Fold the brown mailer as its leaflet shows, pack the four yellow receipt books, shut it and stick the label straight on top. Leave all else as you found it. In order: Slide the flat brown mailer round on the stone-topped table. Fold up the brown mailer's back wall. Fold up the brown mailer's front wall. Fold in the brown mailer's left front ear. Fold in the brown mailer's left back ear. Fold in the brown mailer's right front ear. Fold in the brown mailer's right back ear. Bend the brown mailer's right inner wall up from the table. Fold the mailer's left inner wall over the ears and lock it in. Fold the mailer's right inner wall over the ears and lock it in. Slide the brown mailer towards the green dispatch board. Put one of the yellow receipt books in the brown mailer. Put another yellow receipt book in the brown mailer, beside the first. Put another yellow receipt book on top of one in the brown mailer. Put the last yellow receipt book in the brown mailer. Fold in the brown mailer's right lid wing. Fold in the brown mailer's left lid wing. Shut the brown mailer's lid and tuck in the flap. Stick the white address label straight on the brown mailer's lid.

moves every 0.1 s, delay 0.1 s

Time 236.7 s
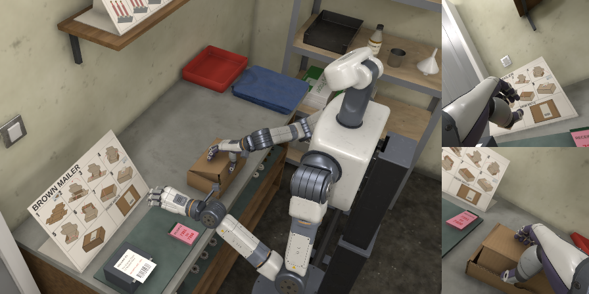C544 R510809549474596492415481548083t515498624i521594625m504596625r488594621l473592608e599798595 L453793485431564534564576487021t516470624i521435625m504433625r487433621l473431609e570808426

R504506496498501482500t500501500r500503501 L497504455498497515500t500496500i500503500
R502503497499500489500t500502500m499499501r500501501 L500502475t500504501i500498501
Rm500496501r500499500 L500500493500499503500
Rm500493501r500498500
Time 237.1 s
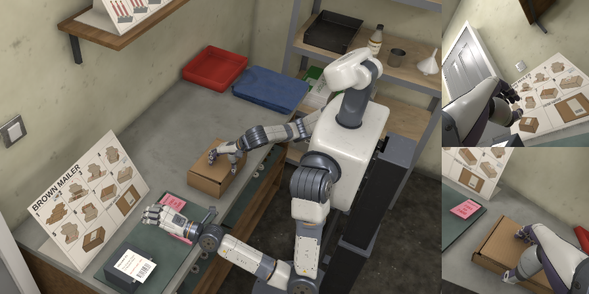C544 R512811547491599490413497550087t515497624i521595625m503603624r488597622l473592608e594797593 L451794471420552530551585488018t515468624i521436625m504434625r487433621l473431609e575807422

Rm500491501
Rm500490501
Rm500490501
L501499500
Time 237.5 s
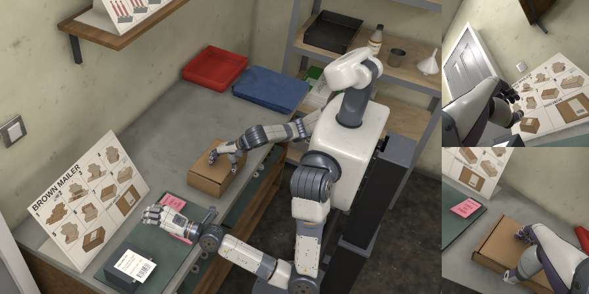C544 R512811547492599490413498549084t515498624i521595625m504599625r488596622l473592608e594797593 L451794471419552529550585488023t515472624i521434626m504434625r487433621l473431609e576807423

Rm500493500 L502498499
Rm500495500 L503498498
hold
hold
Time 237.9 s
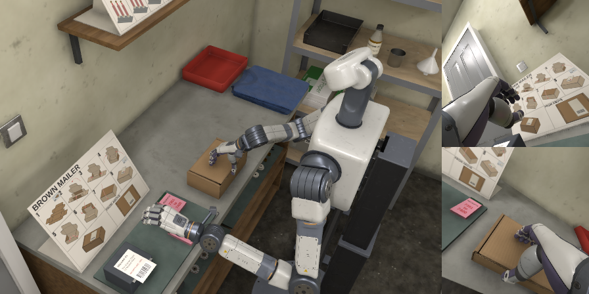C544 R512811547492599490413498549081t515498624i521595625m504593625r488596622l473592608e594797593 L451793470419552529550585488023t515472624i521434626m504434625r487433621l473431609e576807422

hold
R500504500499500494500m500498500 L503501478500501505500
R500508499498500488500 L507503456500502510500
R499506498499500490500m500499501 L509506442500504510500
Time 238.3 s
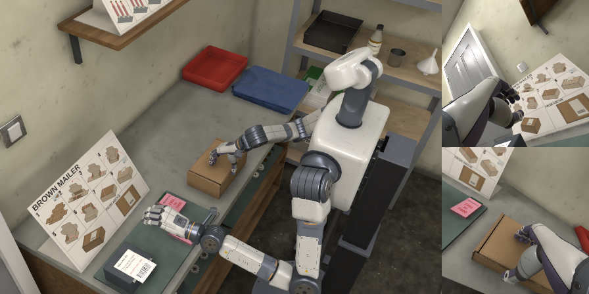C544 R512812548496599489413502549080t515498624i521595625m504592625r488596622l473592608e592797592 L452793466418549529547587487023t515472624i521434626m504434625r487433621l473431609e579804417

R501504498 L509507441500506508500
R502495499500499500500m500500502 L510510442499511504500
R502485500499499503500t500501500i500498500m500498501r500498500l499502499 L512513443498515500500
R502477505497500509500t500506501i500496501m500497500 L514516445497520496500
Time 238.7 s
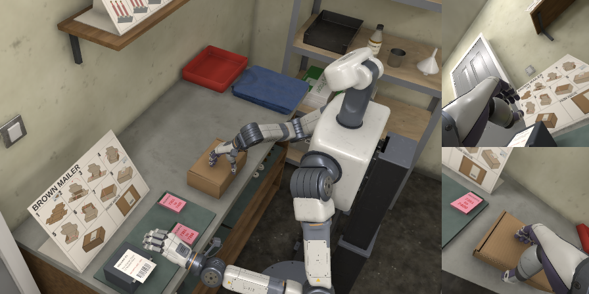C544 R513811547501599489413506549081t515498624i521595625m504593626r488596622l473592608e590796591 L456796443417541539537591482023t515472624i521434626m504434625r487433621l473431609e581789396

R503475511496500514500t500511501i500494501m500497500r500496500l499500500 L515516449497521494500
R504482516495500515500t500503500i500497500m500498500e526498521 L511511467498515495500
R504489519496500512500t500502500i500498500r500495500l500499500 L505505487499507498500
R503494521496500510500t500500499i500498499m500497499
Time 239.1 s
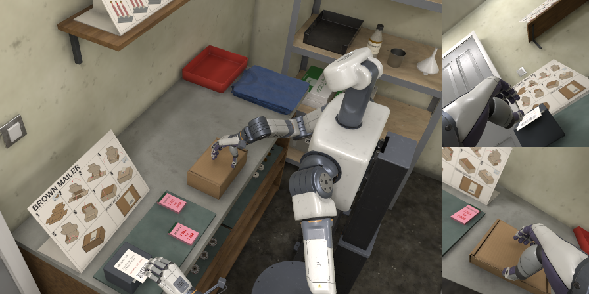C544 R513803551485598485413494549070t515505625i521590626m504590626r488591622l473590609e598795598 L460801426431547555537588471023t515472624i521434626m504434625r487433621l473431609e575772382

R503496521497499508500t500502500i500499500m500499500r500495500l500498500
R503497520497499507500t501509500i500495500m500497500
R503497519497499506500t500504500i500495500m500495500r500495500l499500499 L500500500
R503498519497499506500t500503500l499502499
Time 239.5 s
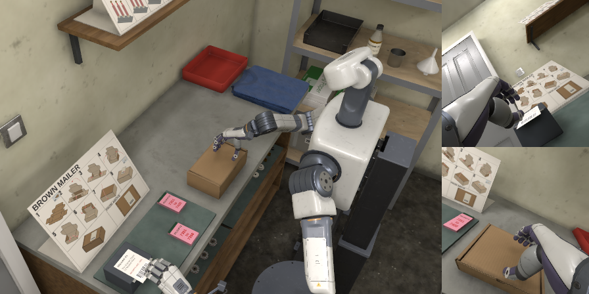C544 R514801559474595481414486549062t515510625i521586626m504588625r488586622l474584611e609794604 L460802427431547555537588471023t515472624i521434626m504434625r487433621l473431609e575772382

R503499520498499506500t500503500i500495500m500495500r500495500
R503499520498499505500i500496500m500495500l499503498
R502499520498500505500i500498500m500499500r500495500l499497498
R502499520497500505500t500509499i500495500m500497500
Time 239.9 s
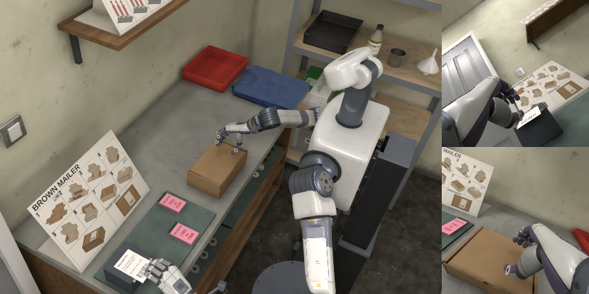C544 R515800567468592478414482548052t515514625i521580625m504581625r488581622l474583611e618792609 L460801427431547555537588471023t515472624i521434626m504434625r487433621l473431609e575772382

R503500519497499505500t500504500i500495500m500495500r500495500l499498498
R502500520497499505500t500504500i500495500l499499499
R502500520498499504500t500503500i500495500m500495500r500495500l499495500e520487513
R502500520498499504500t500504500i500496500m500495500r500496500l500494500e519486513
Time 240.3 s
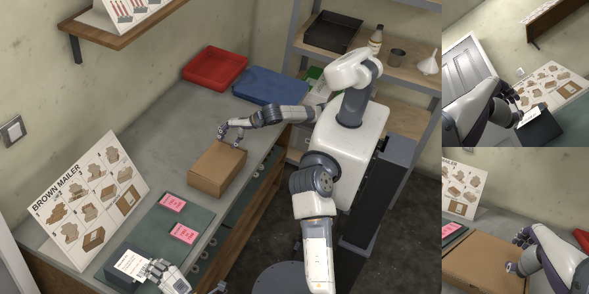C544 R516800574462589474415477548042t515519625i521575625m504576625r488575622l473579609e627788613 L460801427431547555537588471023t515472624i521434626m504434625r487433621l473431609e575772382

R503500520498499504500t500504500i500495500m500495500r500494500l500494500
R503501520497499504500t500504500i500496500m500495500l500496500
R502500520497499504500t500502500i500499500m500499500r500495500l500495500
R502500520497499504500t500509498i500496499m500498499
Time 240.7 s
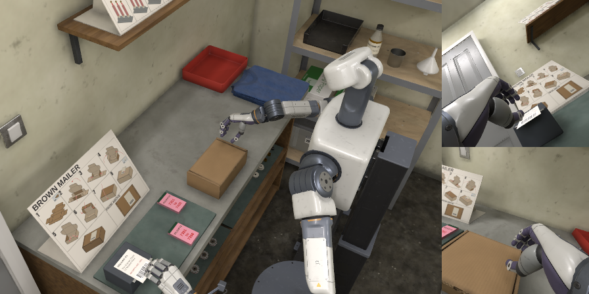C544 R517800581458586471416475547032t516523625i521570625m504571625r488570622l473572609e633784616 L460802427431547555537588471023t515472624i521434626m504434625r487433621l473431609e575772382

R502500518498499504500t500502500i500499500m500499500
R501500512t500508498i500495499m500498500l500499500
Rt499499501i500498501m500497501
R500500501t500503500i500498500m500499500
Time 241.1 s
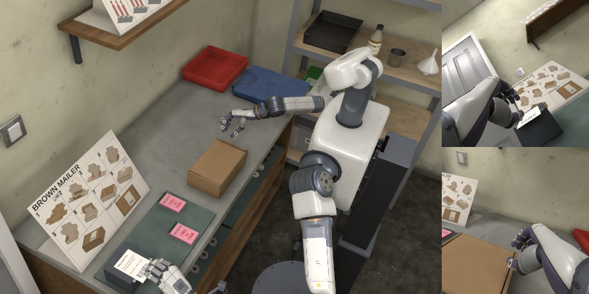C544 R518800587454583468416472547025t516529624i521567625m504569625r488567622l473569609e638780619 L460801427431547555537588471023t515472624i521434626m504434625r487433621l473431609e575772382

Rt501510498i500495499m500497499
Rt500498500i500501500m500498500
hold
Ri500503501
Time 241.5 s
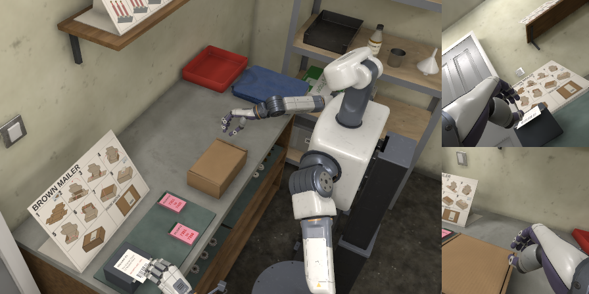C544 R518800588454583469416472547018t516533623i521564625m504566625r488567622l473569609e638779619 L460802427431547555537588471023t515472624i521434626m504434625r487433621l473431609e575772382

R500500499
L501500500
hold
hold
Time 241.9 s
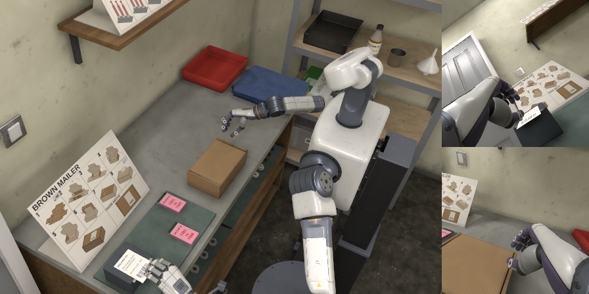C544 R518800587454583469416472547023t515528624i521566626m504566625r488567622l473569609e638780619 L460802427431547555537588471023t515472624i521434626m504434625r487433621l473431609e576772382

hold
L498512501
L496524502
L492528503
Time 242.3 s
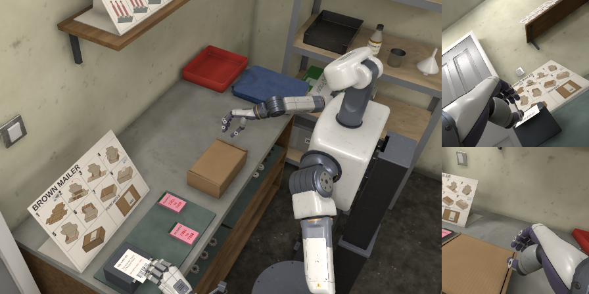C544 R518800587454583469416472547023t515527624i521566626m504566625r488567622l473569609e638780619 L460806427431547555537588471023t515472624i521434626m504434625r487433621l473431609e574775383

L490524504t500499500i500501500r500501500l500501500
L488516506t500500501
L487509507t500501500r500503500l500503500
L486503507t500496499i500503499m500502500
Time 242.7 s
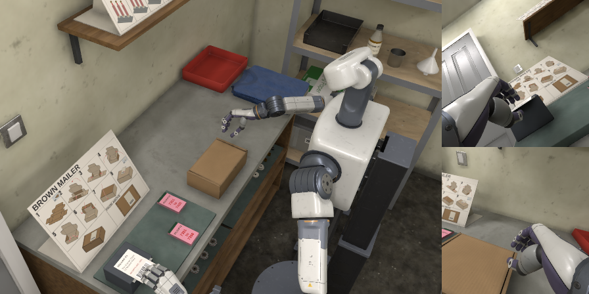C544 R518800587454583469416472547023t515527624i521566626m504566625r488567622l473569609e638780619 L456813430431547555537588471023t515472625i521435626m504434625r487435621l473432609e569779386

L487500506t500498500i500502500
L492500504t500496500i500502500m500501500
Lt500493498i500503499m500501499
Lt500501500i500499500m500501500
